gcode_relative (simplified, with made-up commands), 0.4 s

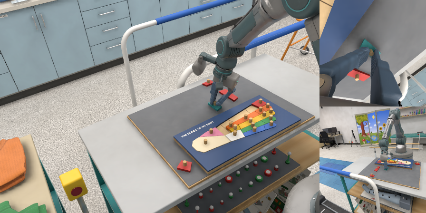R 602 -37 838, 21 10 -97, 88 42 23, 11. Base. Camera -133 571 1508, 73 -36 -58, -51 -85 -11

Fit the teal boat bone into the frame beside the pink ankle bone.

G91 G1 X-5.9 Y3.3 Z32.7 A0.0 B0.0 C6.7 S7.9
